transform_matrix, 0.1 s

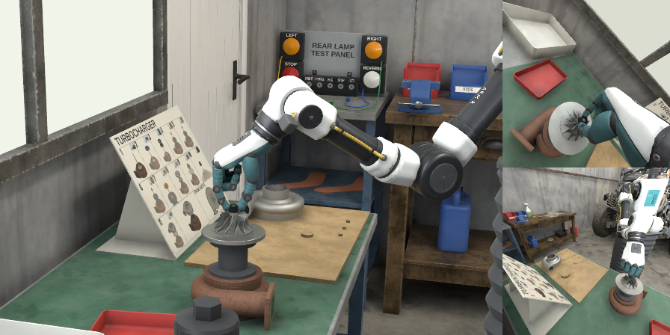R 593 -298 204, 0 0 -100, 94 -33 0, 3, tips 16 34 123, 16 61 124, 7 44 71, -10 40 63, -21 39 57. Base. Camera 1161 1075 655, -39 -89 -25, -92 40 2
matrix: 0.329 0.944 0.002 0.593 0.944 -0.329 0.003 -0.298 0.004 0.001 -1.000 0.204; gripper: 0.003; thumb: 0.016 0.034 0.123; index: 0.016 0.061 0.124; middle: 0.007 0.044 0.071; ring: -0.010 0.040 0.063; little: -0.021 0.039 0.057
base: 0.000 0.000 0.000

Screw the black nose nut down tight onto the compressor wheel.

matrix: 0.398 0.917 0.001 0.593 0.917 -0.398 0.004 -0.298 0.004 0.000 -1.000 0.205; gripper: 0.000; thumb: 0.017 0.053 0.116; index: 0.018 0.043 0.117; middle: 0.007 0.044 0.068; ring: -0.010 0.040 0.060; little: -0.020 0.040 0.055
